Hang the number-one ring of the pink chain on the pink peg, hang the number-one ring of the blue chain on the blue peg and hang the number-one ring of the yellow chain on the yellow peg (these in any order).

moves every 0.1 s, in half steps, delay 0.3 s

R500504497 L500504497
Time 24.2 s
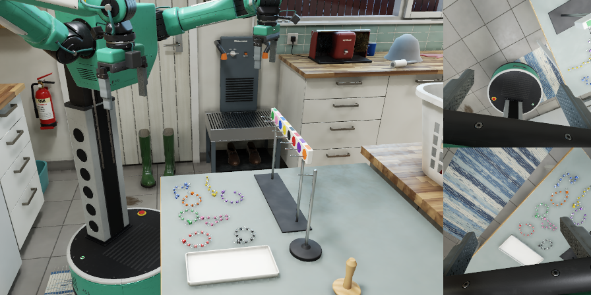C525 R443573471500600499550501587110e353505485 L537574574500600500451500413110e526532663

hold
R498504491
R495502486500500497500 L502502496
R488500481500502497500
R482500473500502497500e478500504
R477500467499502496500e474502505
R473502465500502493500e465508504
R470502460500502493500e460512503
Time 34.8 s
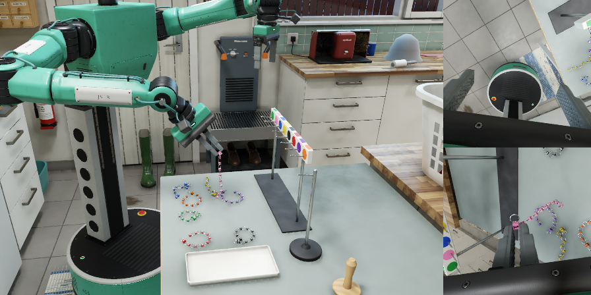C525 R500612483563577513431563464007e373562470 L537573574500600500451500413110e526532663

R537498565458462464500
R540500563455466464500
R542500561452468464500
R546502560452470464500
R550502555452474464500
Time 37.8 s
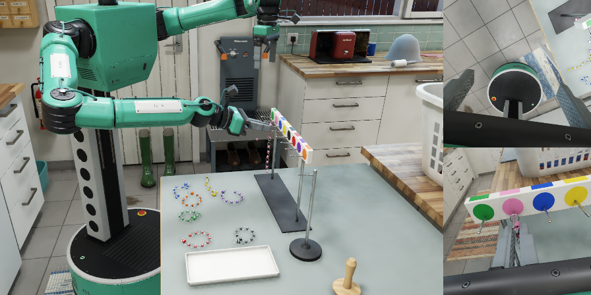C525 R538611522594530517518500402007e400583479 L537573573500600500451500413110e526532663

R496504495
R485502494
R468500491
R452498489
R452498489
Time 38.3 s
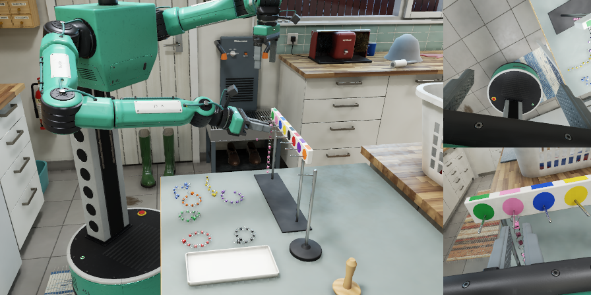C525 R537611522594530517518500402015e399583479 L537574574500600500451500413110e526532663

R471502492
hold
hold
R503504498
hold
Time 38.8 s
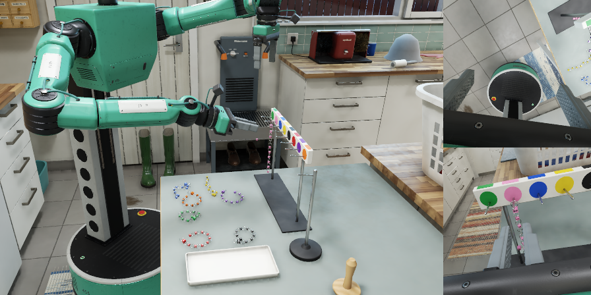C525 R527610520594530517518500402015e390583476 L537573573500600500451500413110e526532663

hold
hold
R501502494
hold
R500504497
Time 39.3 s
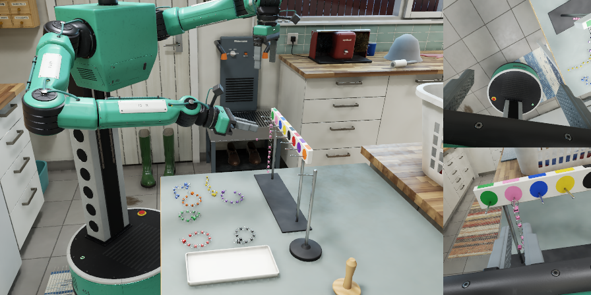C525 R527610520594530517518500402015e390583476 L537573573500600500451500413110e526532663

hold
hold
hold
hold
R484508495499500508500
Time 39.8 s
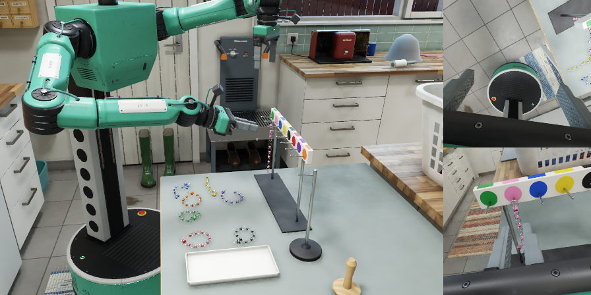C525 R527610520594530517518500402015e390583476 L537573573500600500451500413110e526532663

R464516495496500518500
R441526495493498530500e483424481
R425538494490498540500e484408482
R420542493491498544500e485412487
R418546495491498544500e490426493
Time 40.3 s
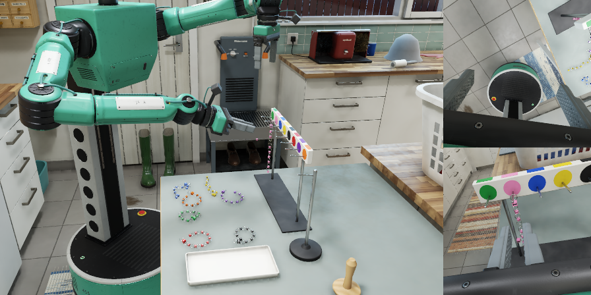C525 R524611519592536516517500402015e388577474 L537574573500600500451500413110e526532663

R420550498490498546500
R422552497491498547500
R425554497492498546500
R425554497491498544500
R428558497491498547500
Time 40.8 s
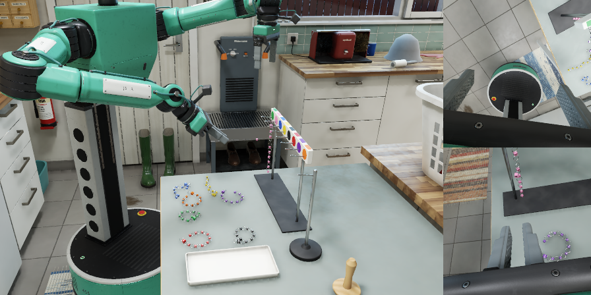C525 R502621519571569512519498402015e383558471 L537573574500600500451500413110e526532663

R430560498491498547500
R435566497491496547500
R440568498491496544500
R455566497493498540500
R468562497494498535500e557506515
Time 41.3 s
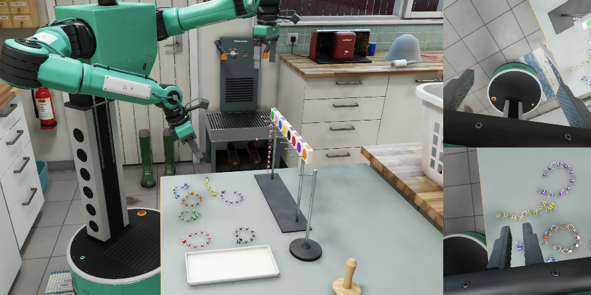C525 R482635518537593506521498402015e386552472 L537573573500600500451500413110e526533663

R482546496495498524500e549506515
R493530498497500515500e533506510
R497518500e519500505
R499508498
hold
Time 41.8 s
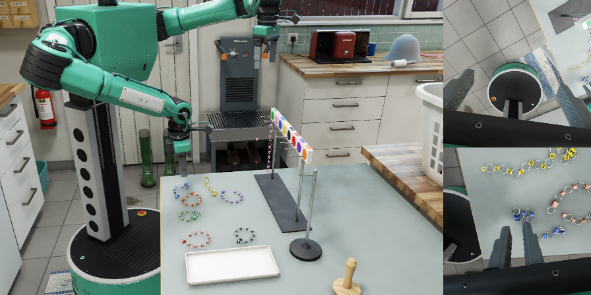C525 R471651518504600500524500403015e398554475 L538574574500600500451500413110e525533663

hold
hold
hold
R502504496
hold
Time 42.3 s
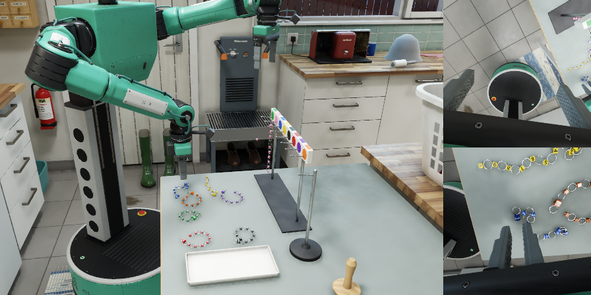C525 R470653518501600500524500403015e400554475 L537574574500600500451500413110e526532663

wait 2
R502510499499500508500
R503516498496502518500
R503518498496502521500
R502518496496502521500
R499520496498502514500
R498522497499502508500
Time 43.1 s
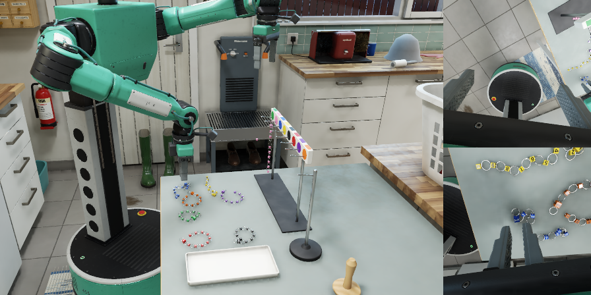C525 R470654518494600498523500403015e404555477 L537573573500600500451500413110e526532663

R498520497
R500514497
hold
hold
R499506498500500500492
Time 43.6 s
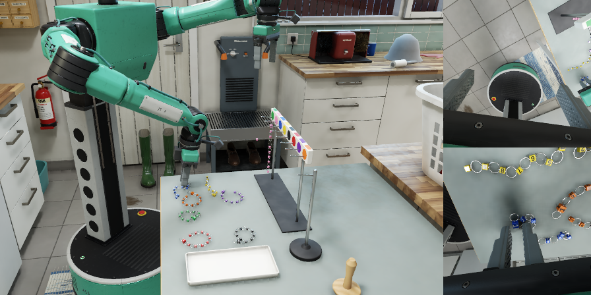C525 R470658518483598496521500402015e411557480 L537573573500600500451500413110e526532663

hold
hold
hold
hold
hold
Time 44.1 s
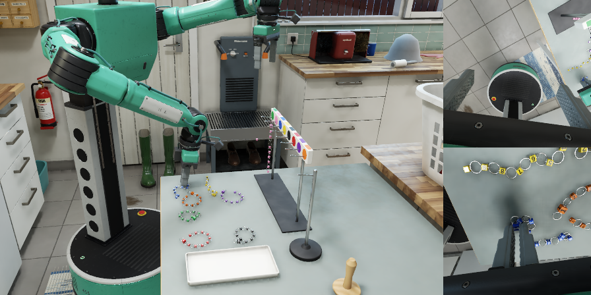C525 R470659518483598496521500402007e411558480 L537574574500600500451500413110e526532663

R500490497
R499474496502500499500
R498450491503500490500
R498430487504500482500e447456480
R494416482505500471500e417452473
R490408477508500461500e390460471
R492402476509502456500
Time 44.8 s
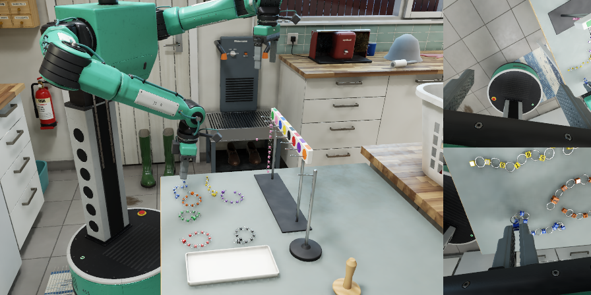C525 R470650517488599497521500402007e407554478 L538574573500600500451500413110e526532663

R497404477509502456500
R518410481509502456500
R542418486509502456500
R568438491508500458500e477498500
R591458491510500457500e507504500
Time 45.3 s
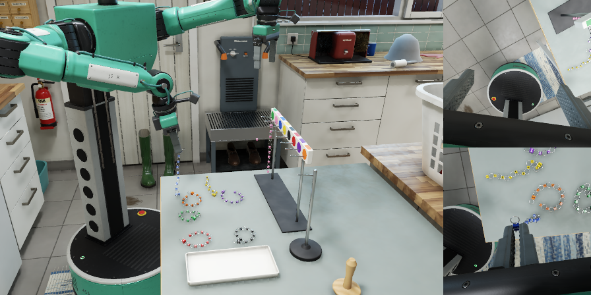C525 R468624512526597504520499402007e377546471 L537573574500600500451500413110e526532663

R604474491509502456500e524512499
R604488491509502456500e534520499
R605494493510500454500
R608496493510502454500
R609500495510502454500
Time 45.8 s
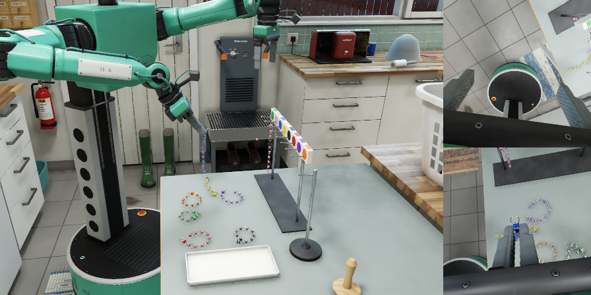C525 R490610510562578511519498402007e371547470 L537574573500600500451500413110e526533663

R606502497509500456500
R596506500507500460500
R580508499507502467500
R557508499506502475500
R537508499504502482500
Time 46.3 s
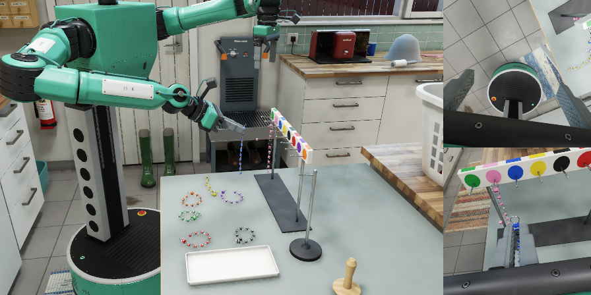C525 R519608510588545516518499402007e383560471 L538574574500600500451500413110e526532663

R519508498503500490500
hold
hold
hold
hold
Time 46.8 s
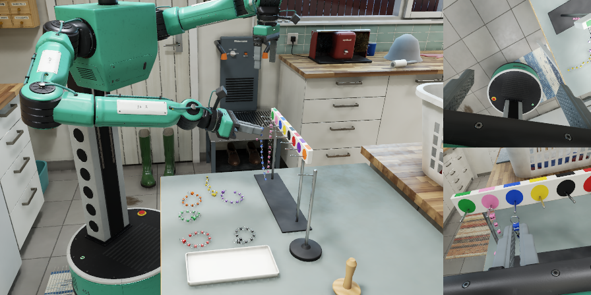C525 R530609510594529517518500402007e390578475 L537573573500600500451500413110e526532663

hold
hold
hold
R514506499
R526508501
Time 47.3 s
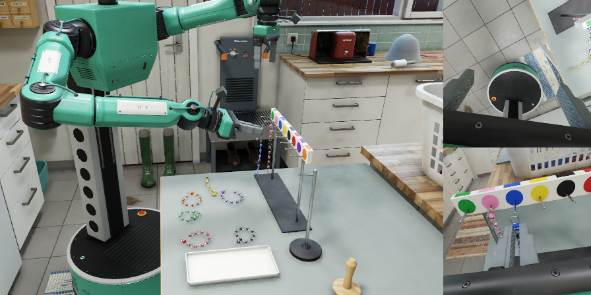C525 R530609510594529517518500402007e390579475 L537573574500600500451500413110e526532663

R530508503
R528508501
R526508501
R524508502
R518510501
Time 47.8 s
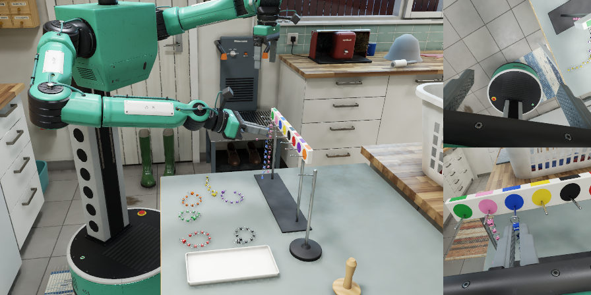C525 R534610511594529517518500402007e394579476 L537574574500600500451500413110e526532663

R513508498
hold
hold
hold
hold
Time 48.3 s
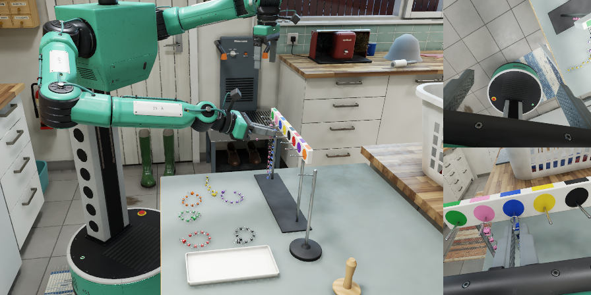C525 R540611512594529517518500402007e399579478 L537574573500600500451500413110e526532663

R500506497500500500509
hold
R500504497
R492502496
R480500493
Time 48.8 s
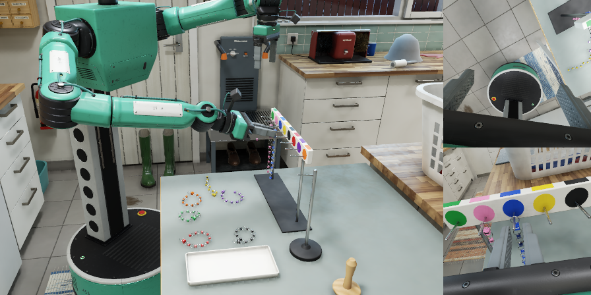C525 R540611512594529517518500402016e400579478 L537573574500600500451500413110e526532663

R462500489
R448498487
R457500490
R484502495
hold
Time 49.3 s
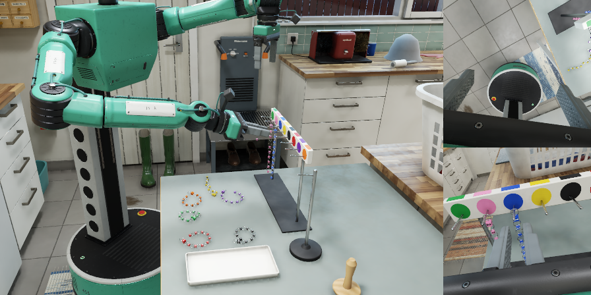C525 R533610511594529517518500402016e395579477 L537574574500600500451500413110e526532663

R503504498
hold
hold
hold
hold
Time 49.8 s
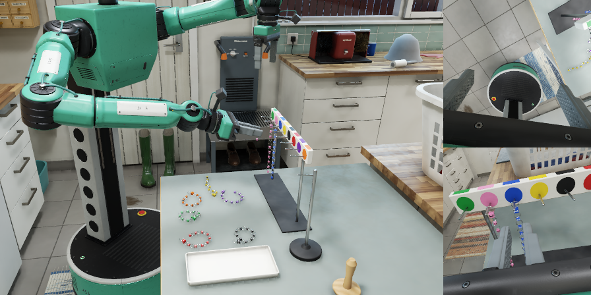C525 R530610510594529517518500402016e390579475 L538574574500600500451500413110e526532663

hold
hold
hold
hold
hold
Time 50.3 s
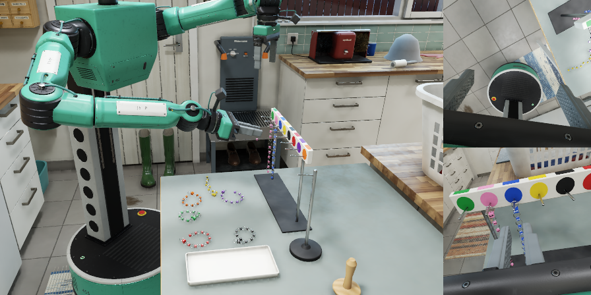C525 R529610510594529517518500402016e390579475 L537574573500600500451500413110e526532663

hold
R495506496512504506500
R486508495525510513500
R478512494540516523500e491488494
R474516495552522528500e491486494
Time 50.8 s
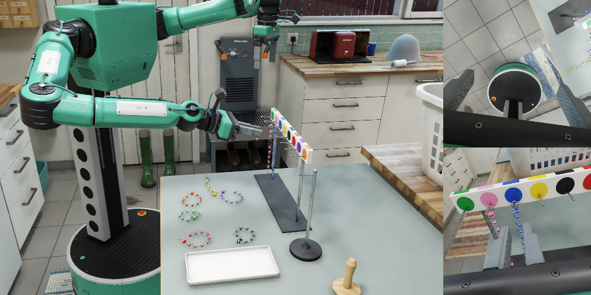C525 R529610510594530517517501402016e390579475 L537574573500600500451500413110e526532663

R472520493555526533500e491484494
R472522493555528533500
R474522495554530532500
R475524494551532531500
R477524493551534531500
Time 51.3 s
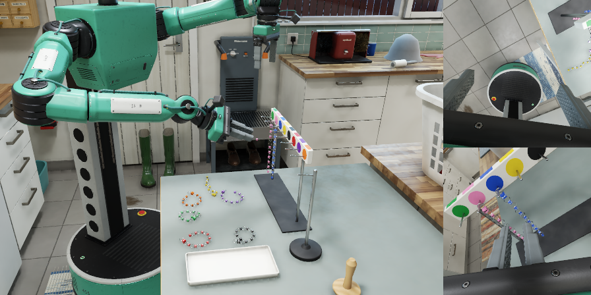C525 R523613509588545515493544411016e386576474 L537573574500600500451500413110e526532663

R477526493551538531500
R477524493549540531500
R477524493546542530500
R480526493544544532500
R481528492543546530500
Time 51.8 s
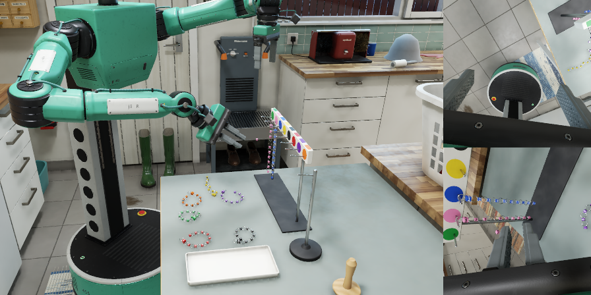C525 R516619508577562514451572450016e384577473 L537573573500600500451500413110e526532663

R481528492540548530500e514498502
R481528492540550530500
R481526492537552529500
R481530492535552529500
R483530491533554527500
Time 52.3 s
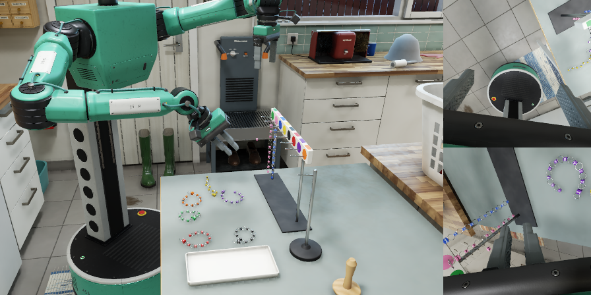C525 R510625507563577511423563508016e385578474 L537574573500600500451500413110e526533663

R483530491532556529500
R484530492529558528500
R484532492526560528500
R486534491522560526500e525500506
R486534491519560525500
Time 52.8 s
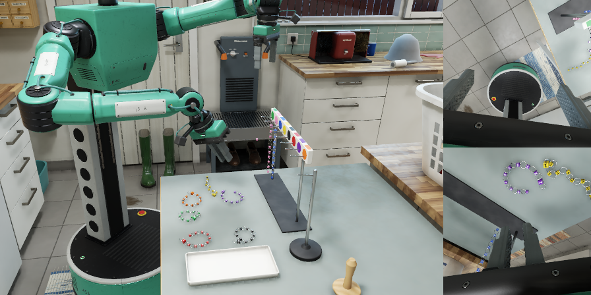C525 R504631505546588509429531563016e389580475 L537573573500600500451500413110e526533663

R486534491518562527500
R486536491517564525500
R488536491514564525500
R488536491511564524500
R490536493508566524500
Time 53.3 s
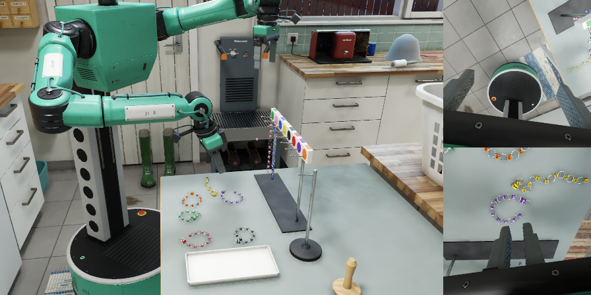C525 R500639504530595505468505595016e394582477 L537573574500600500451500413110e526533663

R491538492505566524500
R494534492503558520500e531506514
R495530494501550517500e530502513
R498522497500536513500
R500516497500522507500
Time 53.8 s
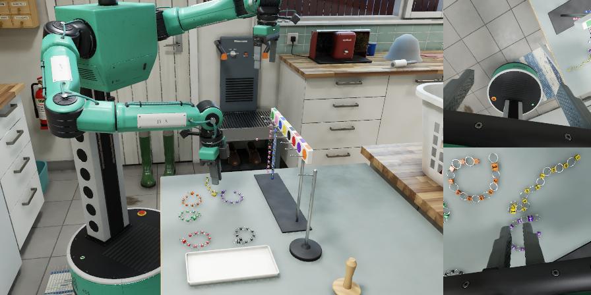C525 R497649502508600501535496594016e401587481 L537573574500600500451500413110e526532663

R500510497500510503500
hold
hold
hold
hold
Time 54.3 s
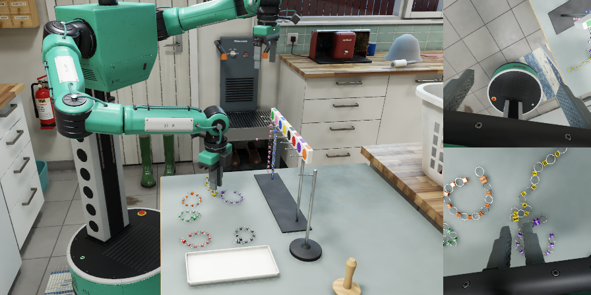C525 R496652502500600500557500582016e406588483 L537574574500600500451500413110e526532663

R502510496493500490500
R502518496487502480500
R499522498485502477500
R499520498485500477500
R502522496489500483500
R504524495496500491500
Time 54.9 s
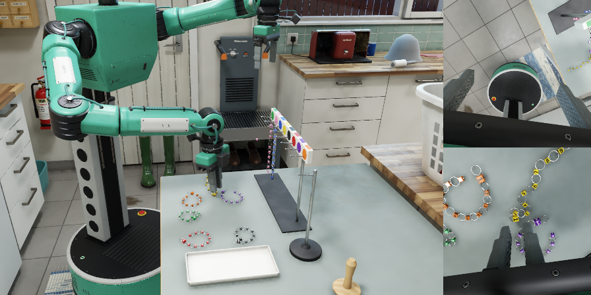C525 R496654502509599493557500582016e403589482 L537574574500600500451500413110e526532663

R505520496
R503514498
hold
hold
R500506497500500500491
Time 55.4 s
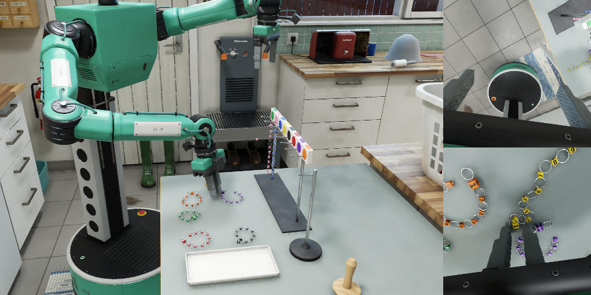C525 R497659502520597487557500582016e398591481 L537574573500600500451500413110e526532663

hold
R500504497
hold
hold
hold
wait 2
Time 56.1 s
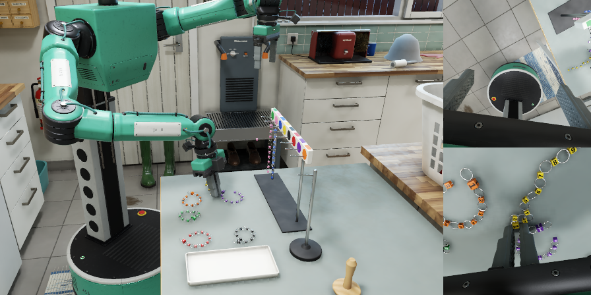C525 R497659502520597487557500582007e398592481 L537574574500600500451500413110e526532663

R500496497
R500484497500502500500
R500468500505510494500
R498454504512520486500
R495444506520534480500e465486484
R493438510526544475500e455488484
R492436513532548473500e449494486
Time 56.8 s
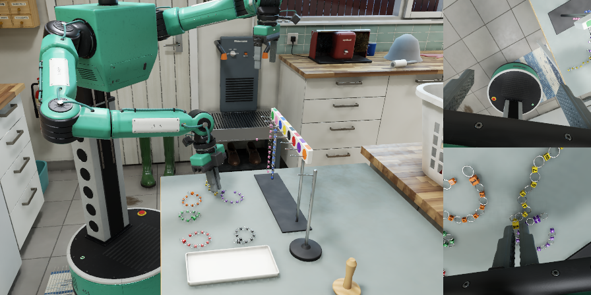C525 R497653502523597488561496579007e397590481 L538574573500600500451500413110e526532663

R492438516535548473500
R492438516538548474500
R494438515539546475500
R496438511541544478500
R500436507544542479500
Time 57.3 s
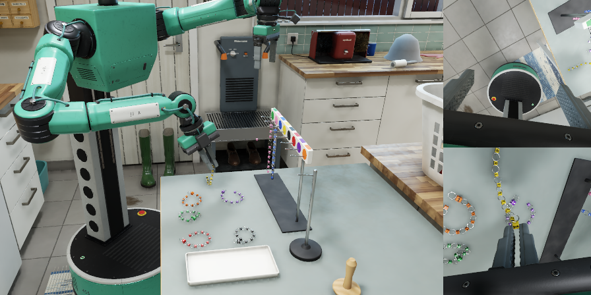C525 R495635506543590500582461542007e384588477 L537574574500600500451500413110e526533663

R510440500545540480500
R521444494548540481500e482500499
R537454482551538481500e494506502
R549466475552536483500e508516507
R559480475553534484500
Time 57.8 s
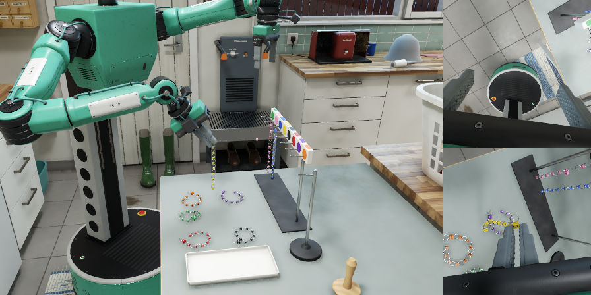C525 R495617509563577512578439486007e373589475 L537573574500600500451500413110e526533663

R563488474553532484500
R565494476555528486500
R566496475556526488500
R569500478559526488500
R568502484559524488500
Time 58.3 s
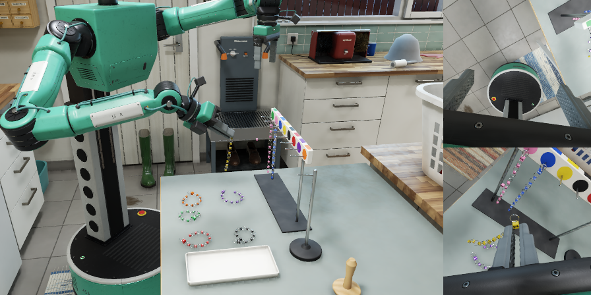C525 R510610503579557522556449434007e375594478 L537574573500600500451500413110e526532663

R560506490553518490500
R552506493547514492500e539530525
R539506498534510495500
R524504499520506497500
R512504499510502497500
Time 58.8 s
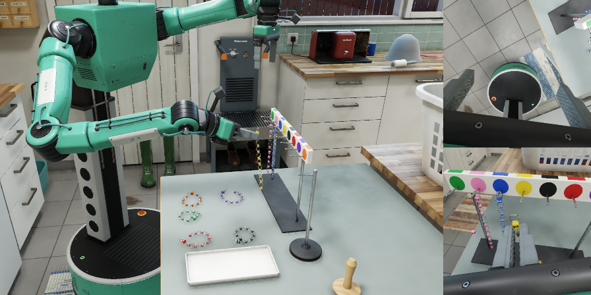C525 R526609500588537529537484409007e386606485 L537574573500600500451500413110e526532663

hold
hold
hold
R511508502
R522512506
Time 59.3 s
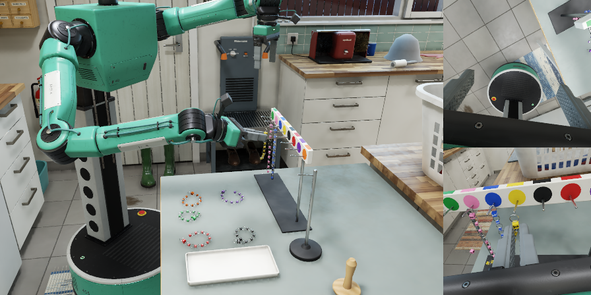C525 R532609500591529531532500405007e390610488 L537573574500600500451500413110e526532663

R530512507
R531510504
R528508501
R524510499
R517508499
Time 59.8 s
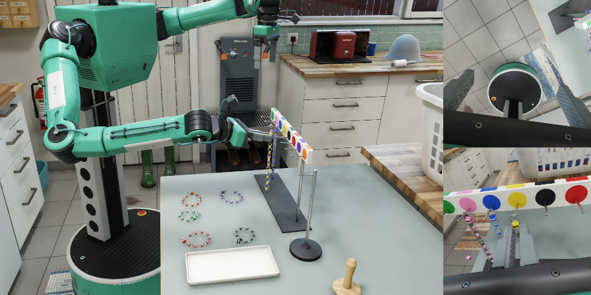C525 R536611502591529531533500405007e394610490 L537574574500600500451500413110e526532663

R512506499
hold
hold
hold
hold
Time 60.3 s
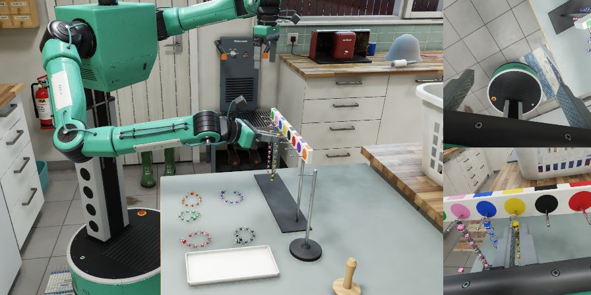C525 R541612503591529531533500405007e400611492 L537574573500600500451500413110e526532663

R502506496500500500509
hold
hold
hold
hold
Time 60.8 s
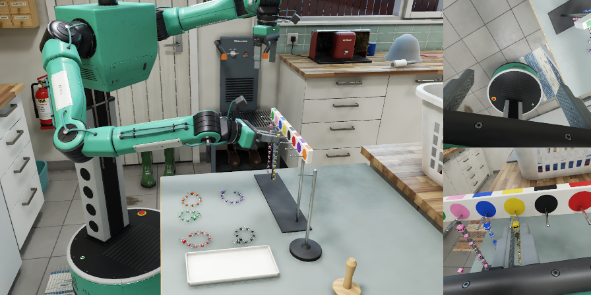C525 R541612503591529531533500405016e400611492 L537573574500600500451500413110e526532663

R492502496
R478502491501500502509
R458500487
R441496485500500500524
R428486482
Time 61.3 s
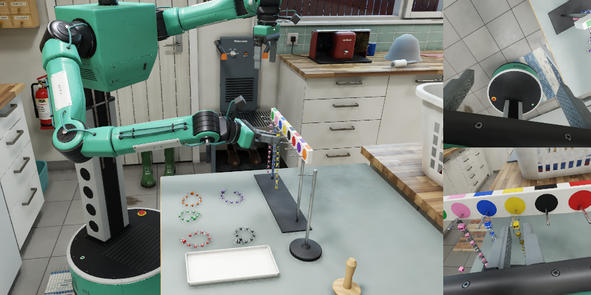C525 R540612502591529531532500405016e399611492 L538574574500600500451500413110e526532663

R419470479500500500518
R424466480e427472470
R437472483e441472475
R462484489
hold
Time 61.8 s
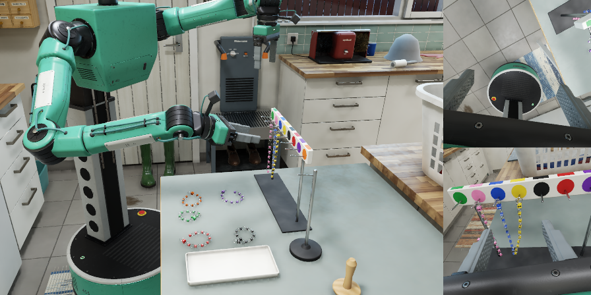C525 R521606498591529530532500405065e382609486 L537573573500600500451500413110e526532663

hold
hold
hold
R499502496
R498502494
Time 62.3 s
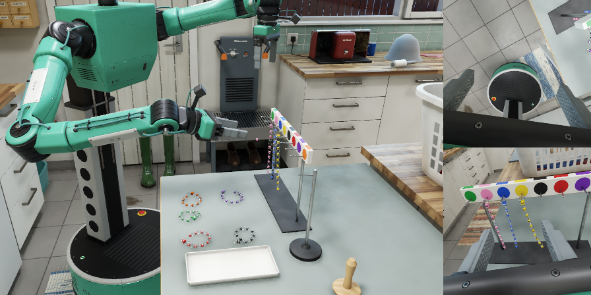C525 R515603497591529531532500405065e374605483 L538574574500600500451500413110e526533663

hold
hold
hold
hold
hold
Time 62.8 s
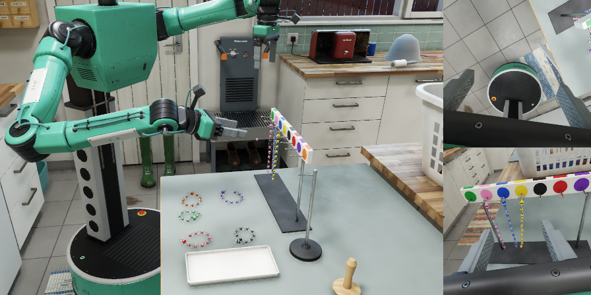C525 R514602496591529531532500405065e373605483 L537573573500600500451500413110e526533663

hold
hold
hold
hold
hold
